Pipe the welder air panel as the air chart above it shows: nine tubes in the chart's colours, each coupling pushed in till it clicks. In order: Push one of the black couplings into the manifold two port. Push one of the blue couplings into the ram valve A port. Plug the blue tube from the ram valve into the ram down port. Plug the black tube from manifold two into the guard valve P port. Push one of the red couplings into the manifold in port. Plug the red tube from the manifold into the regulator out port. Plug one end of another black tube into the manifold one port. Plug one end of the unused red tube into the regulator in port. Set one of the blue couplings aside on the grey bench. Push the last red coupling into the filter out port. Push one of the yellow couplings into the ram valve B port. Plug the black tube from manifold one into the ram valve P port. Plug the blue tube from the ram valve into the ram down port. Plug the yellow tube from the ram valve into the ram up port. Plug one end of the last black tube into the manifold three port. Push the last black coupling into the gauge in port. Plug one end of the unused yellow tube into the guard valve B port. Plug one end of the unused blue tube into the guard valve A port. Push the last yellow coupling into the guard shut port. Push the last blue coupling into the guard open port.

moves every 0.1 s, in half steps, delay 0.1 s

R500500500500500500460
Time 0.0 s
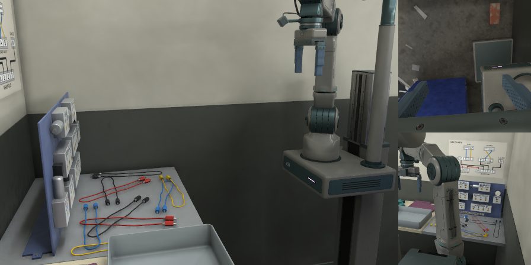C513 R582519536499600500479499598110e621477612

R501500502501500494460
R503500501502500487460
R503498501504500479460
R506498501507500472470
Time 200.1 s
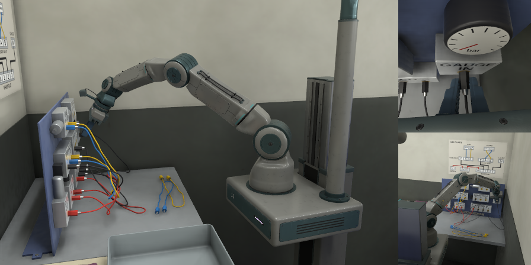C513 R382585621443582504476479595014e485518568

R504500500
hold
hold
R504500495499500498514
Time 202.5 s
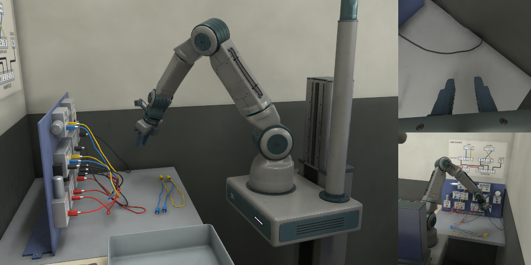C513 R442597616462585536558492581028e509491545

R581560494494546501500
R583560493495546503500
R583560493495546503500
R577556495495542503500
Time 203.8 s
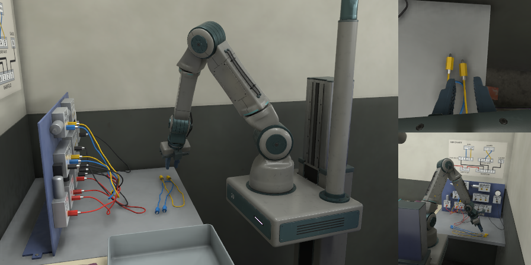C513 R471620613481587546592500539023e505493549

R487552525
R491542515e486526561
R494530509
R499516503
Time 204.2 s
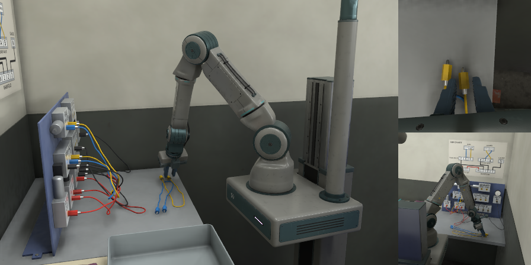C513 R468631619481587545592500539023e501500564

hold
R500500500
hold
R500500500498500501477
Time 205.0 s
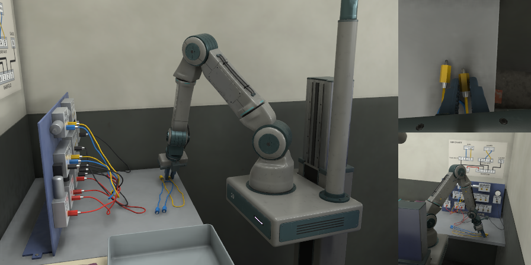C513 R468633619481587545592501539014e501501568

hold
R499496498
R502476492502498499500
R499454484502494499500
R474438476500480500500
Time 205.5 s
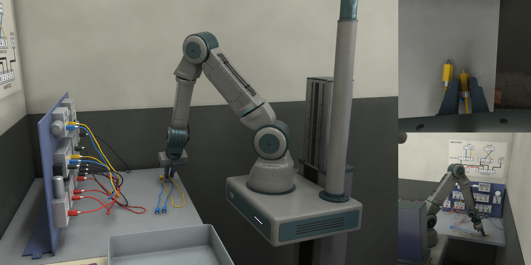C513 R468629618480587545592500540014e502499565

R440434471500462500500
R419436472500452500500
R412440472500448500500
R410440473500446500500
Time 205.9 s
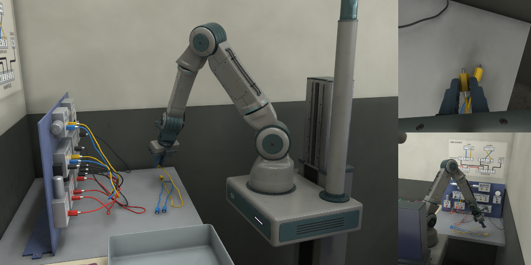C513 R455616612468587538577500564014e507493555

R409442471500446500500
R409442471501446502500
R409442471499446503500
R409442471498446501500e501504521
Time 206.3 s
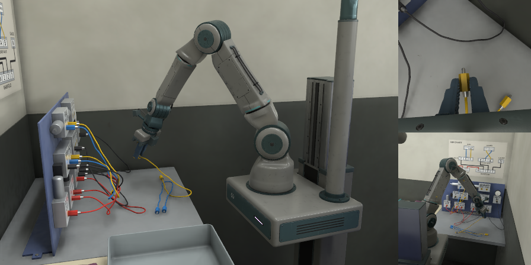C513 R435603606456587523545499589014e511491556

R409442471498446501500e490510518
R408442470499446503500
R410442473499446503500
R410446473499448503500
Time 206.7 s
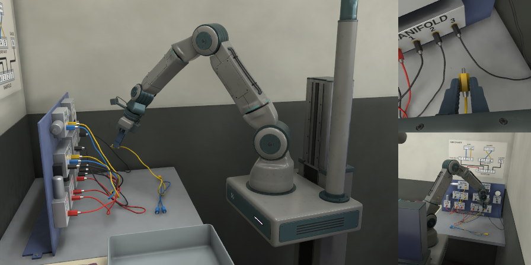C513 R416591601451587503507500600014e509493560

R413454474499454503500
R427478477500470500500
R446500484500486500500
R469508491
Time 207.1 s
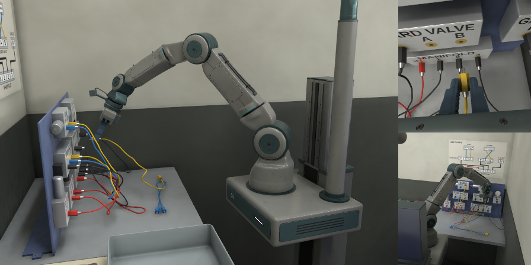C513 R399584596452587489479500598014e501499565

hold
hold
hold
hold
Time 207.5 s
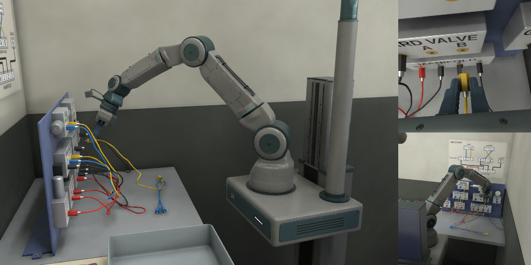C513 R397584595451587489478500598014e499502565

hold
hold
hold
hold
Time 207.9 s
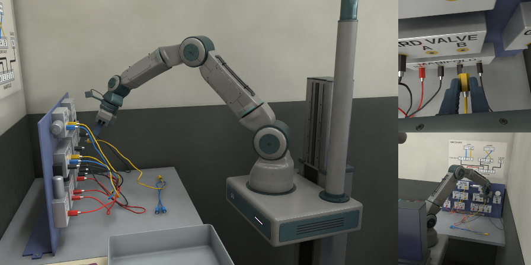C513 R397585595451587489478500598014e499502565

hold
R483500496
R468502494501500497500
R465502493
R470500493
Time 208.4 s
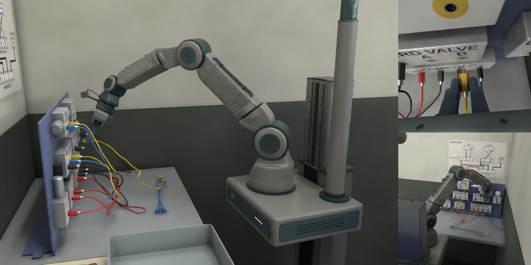C513 R393585594453587489478500598014e496504565

R475498494
R477500493
R474502492
R471502492
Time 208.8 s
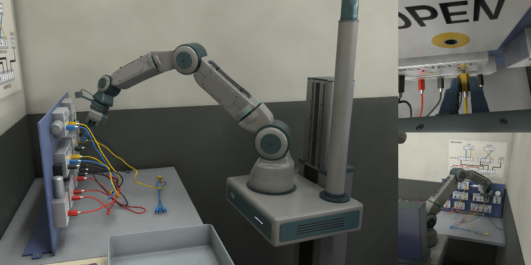C513 R389584594453588489478500598014e492508565

R472502493
R482502494
R491502496
R499502498
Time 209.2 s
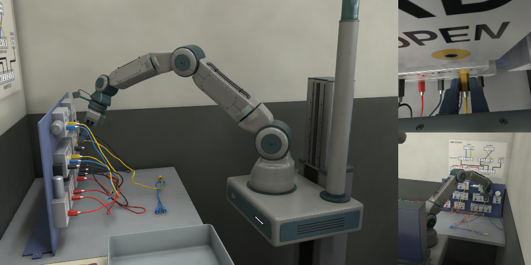C513 R387585594454588490478500598014e490510565

R502502499
R504500500
R504500500
hold
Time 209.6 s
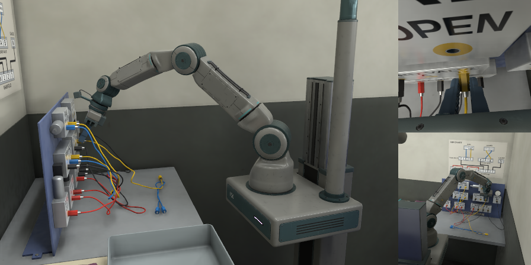C513 R387585593452587490479500598014e492508564

hold
hold
R504500500
hold
R504500500500500500514
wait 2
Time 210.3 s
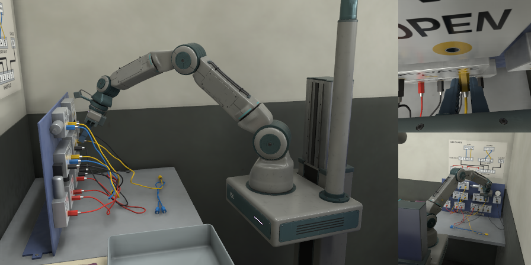C513 R388585593452587490479500598026e492508565

hold
R507488500
R520466502
R535440507500498500500
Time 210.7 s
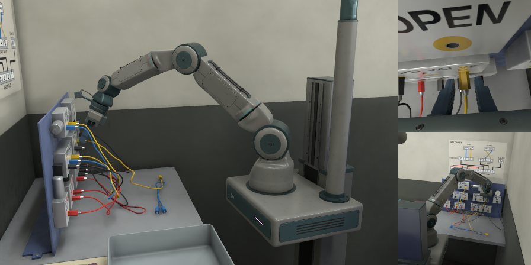C513 R388584594452587490479500598028e493507565

R547422508500496500500
R564430498500486500500
R582460480500470500500
R591498465499456498500
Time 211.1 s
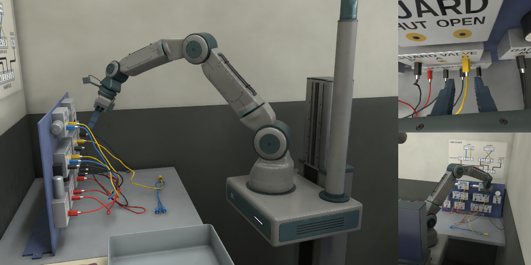C513 R399570594452587488474499597028e503498564

R589532454499448498500
R585550447500444500500
R584556446500442500500
R584556446499442498500
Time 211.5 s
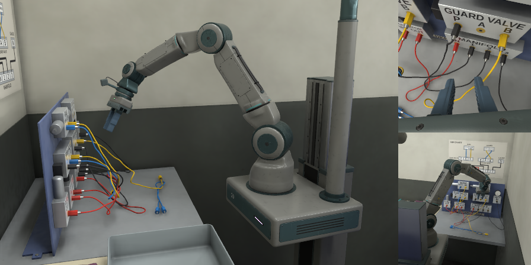C513 R417574585460587472442499581028e514491565

R582556447499442498500
R582556447500442500500
R585556447500442500500
R585556447499442498500e499500498
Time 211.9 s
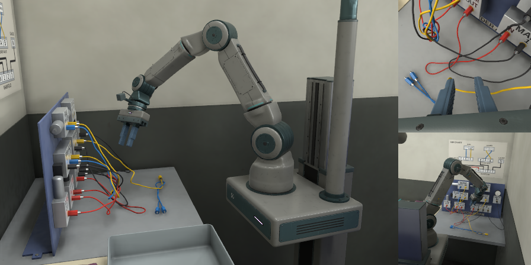C513 R435586573475587458413499550028e518490567

R585554447499442498500
R584554446500442500500
R583554448500444500500
R576562451500448500500
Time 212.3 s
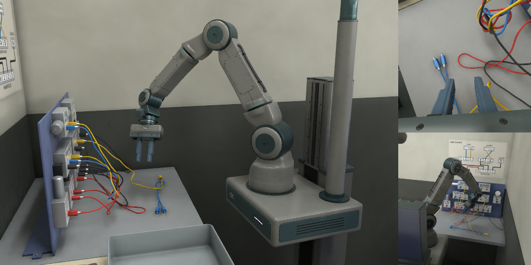C513 R453598562495587451400500509028e518490567

R563572454502458499500
R546572464502472499500
R525564475500486500500
R509546488
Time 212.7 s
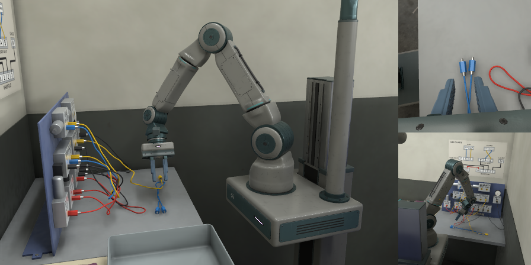C513 R467613552511587452403500478028e513493568

R502522496
hold
R500498500500500500500
hold
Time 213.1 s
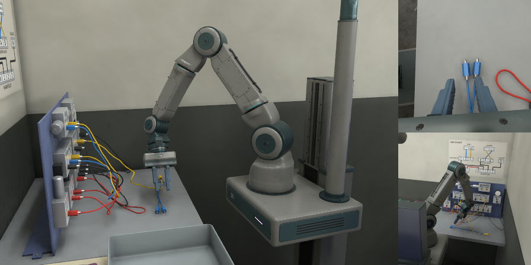C513 R468619550512587452403500476028e510495570

R503508493
R510524482
R516538473502500499500
R517546471
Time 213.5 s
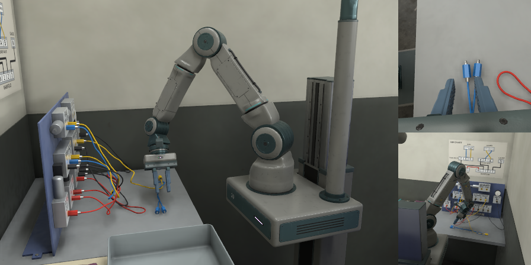C513 R469621549512587452403500476028e509496571

R513542475
R508534486
R499522494
R491510496
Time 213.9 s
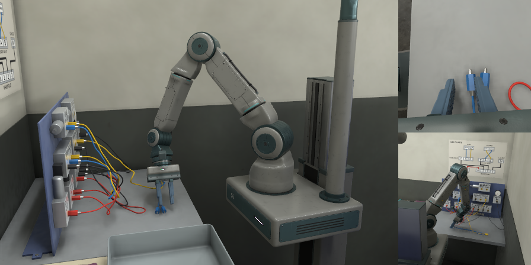C513 R472630544512587453403500475028e504500572

R486506497
R482506494
R483508496
R493512497
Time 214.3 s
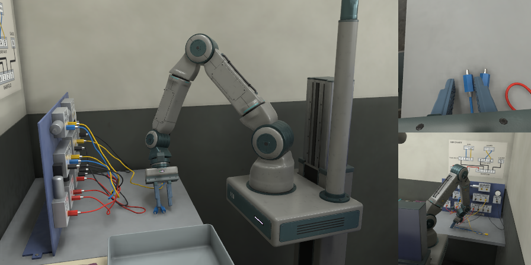C513 R469631543512587452403500476028e502502572

R500514500
R503512501
R506510501
R506508501
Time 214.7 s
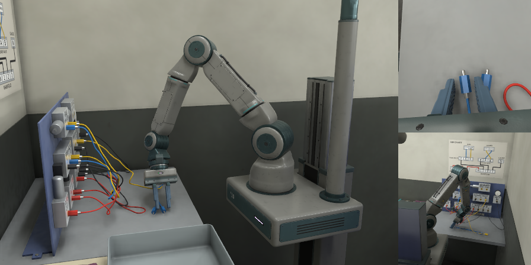C513 R469632543512587452403500475028e501503573

R504502502
hold
hold
hold
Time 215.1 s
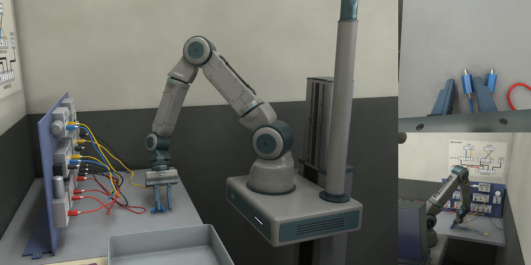C513 R470633543512587453403500476028e501503573

R500500500500498500472
hold
R500500500500500500500
hold
hold
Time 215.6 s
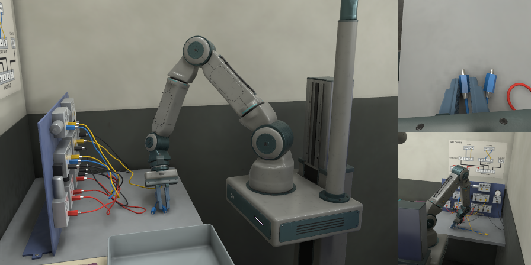C513 R470633543512587453403500475014e501503573

hold
R499486503
R496460509500502500500
R480438522500514500500
R454428536500534500500
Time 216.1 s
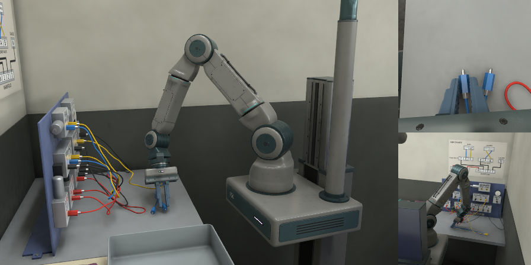C513 R469629544512587453403500476014e503500572

R434428545500550500500
R426428551498556501500
R424430552498558501500
R424432552499560498500
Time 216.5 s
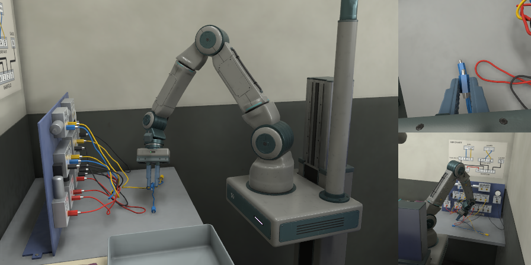C513 R457614553496587451400500508014e512494570

R423432550500560500500
R423430550500558500500
R424430552500558500500
R422432553500558500500
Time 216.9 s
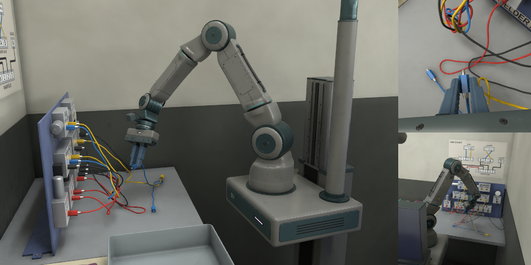C513 R441599564476587457413501550014e517490566

R424432552501560502500
R424432552501560502500
R423432550500560500500
R421436551500560500500
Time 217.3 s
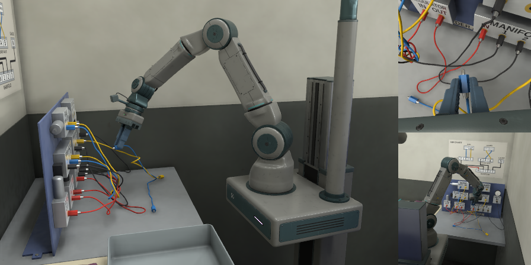C513 R425584576460587472443500582014e517489562

R421468539501550502500
R423518520501534502500
R429550504500518500500
R441548492
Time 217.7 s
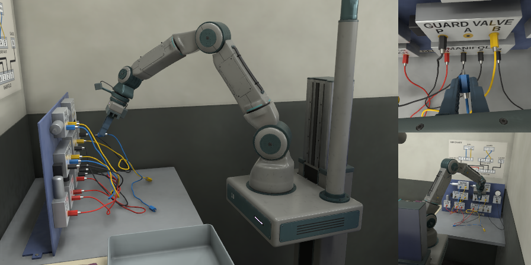C513 R408577584452587488475500597014e509492559

R461530491
hold
hold
R503500501
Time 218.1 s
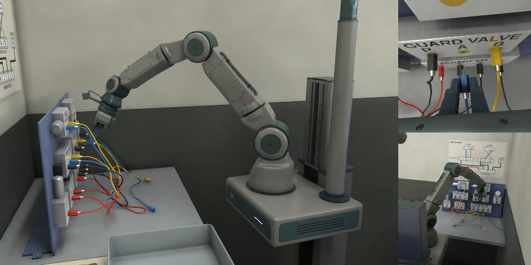C513 R399584583452587489478500597014e501498559

hold
hold
R485500498500504500500
R469500496500506500500
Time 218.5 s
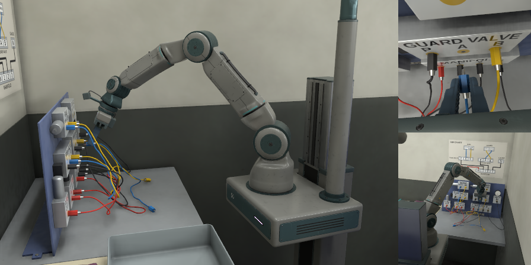C513 R399584583452587489478500597014e501498559

R464502492
R470500493
R475500494499500503500
R477500493
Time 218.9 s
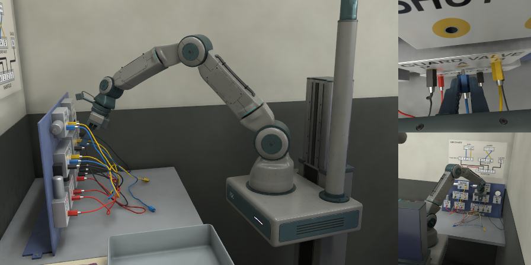C513 R392585582452587490480500598014e497502558

R474502492
R471502492
R474502492
hold
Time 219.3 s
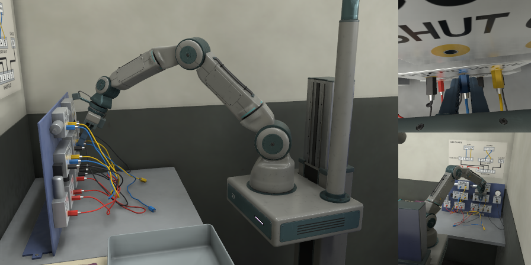C513 R390584581452587490480500598014e494504558

R491502496
R498502497
R502502499
R504500500
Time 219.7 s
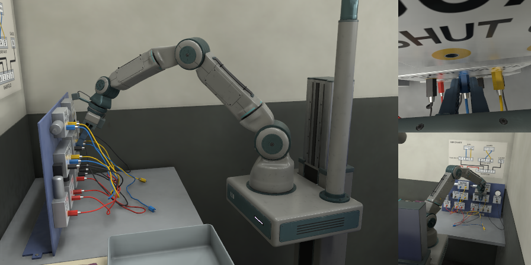C513 R390584581452587491480500598014e495503558

R504500500
hold
hold
R503500498499500498514
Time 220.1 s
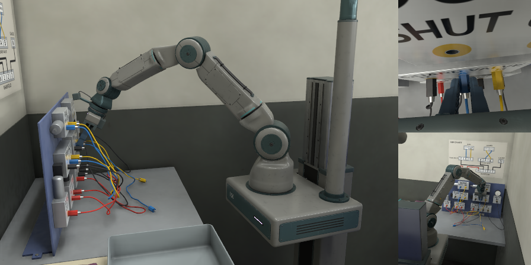C513 R390585581451586490481500598014e495503558

hold
R503500501
hold
R508488502
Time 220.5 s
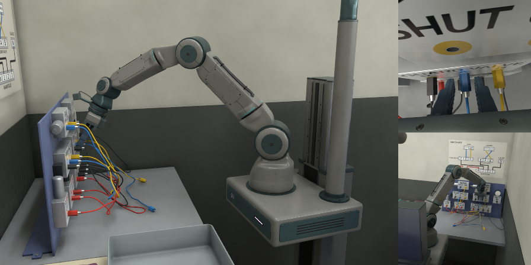C513 R390585581451587490481500598028e495503558

R518466503e519482488
R537448510501506497500
R557442516502514492500
R577456530502532485500
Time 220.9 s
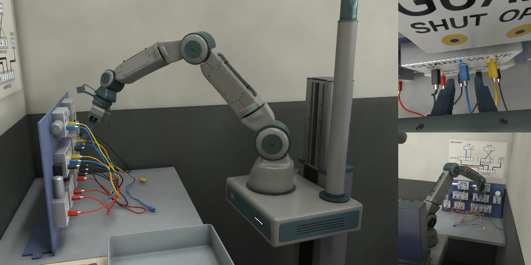C513 R396577583452588492484500599028e499499556

R590482539501550478500
R596504544499562472500
R599512547494566468500
R600514548490566469500
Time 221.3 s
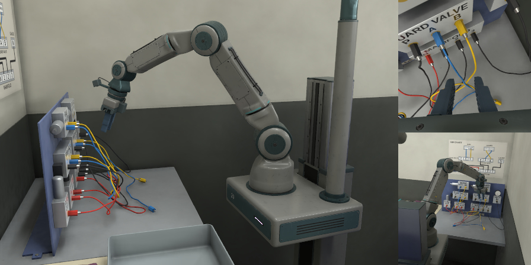C513 R415574591467594507521500598028e508492549

R600514548488568470500
R595516547486570473500
R586518543484572477500
R574522539484574482500
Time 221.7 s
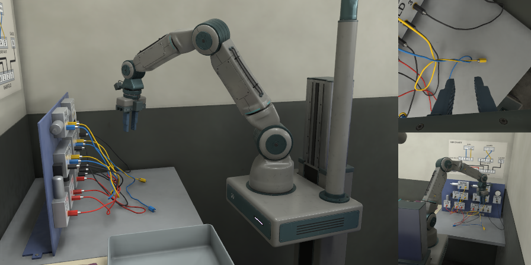C513 R436576600490599507566501575028e509491547

R555524532485576488500
R536528525490576492500
R519530519493578497500
R505532516497578499500
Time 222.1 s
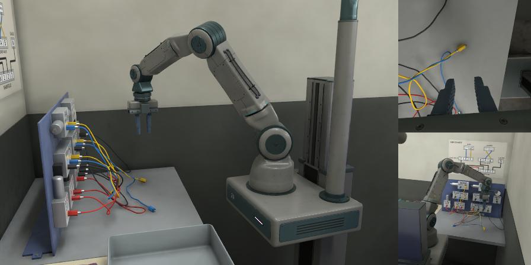C513 R446582607500600500596500528028e506493549

R498532513499578498500
R496532512500578500500
R495534510500578500500e464526484
R496540509500578500500
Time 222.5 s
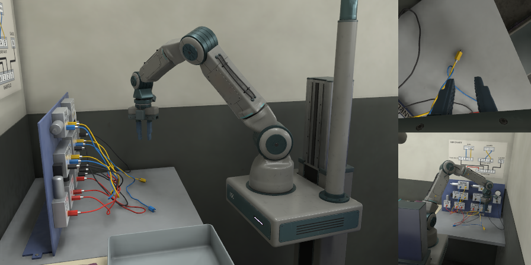C513 R446589609500600500595500470028e500497548

R491550508500578500500
R488566507500568500500
R486584504500552500500
R486586500500534500500
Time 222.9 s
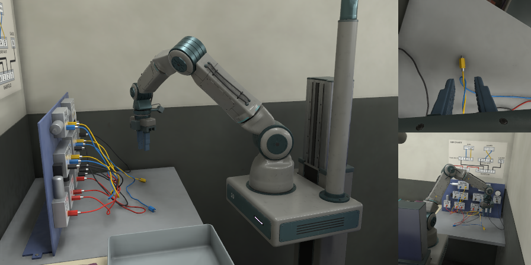C513 R444601611500600499567500426028e491505546

R487570498501520502500
R492544498501510502500
R497520499
hold
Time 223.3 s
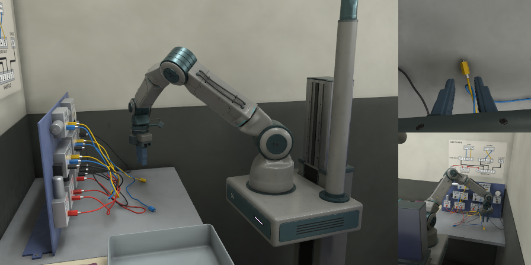C513 R442614611500600500556500417028e484513546

R500500500500500500500
hold
hold
R499524498499498503500
R498550497498496504500
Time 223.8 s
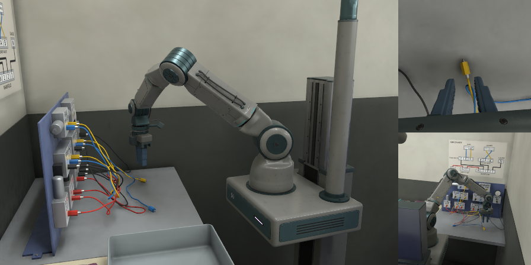C513 R441615611499600500557500418028e484513547

R498564497496494505500
R499562498
R502550499499498503500
R500534500
